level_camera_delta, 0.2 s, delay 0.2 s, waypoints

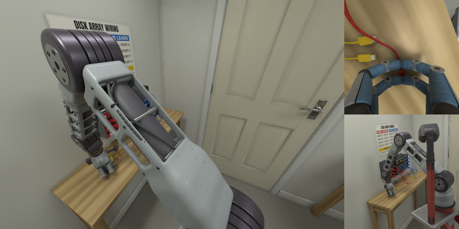R -336 587 404, 8 100 6, 56 0 -83, 0, tips 18 -7 130, 18 6 130, -18 6 129, -18 -6 129. Base. Camera 1414, 0 51 86, 100 0 0

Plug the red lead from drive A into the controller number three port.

R500499500501499499500t500500499i500499499m500500500r500501500 B500500500
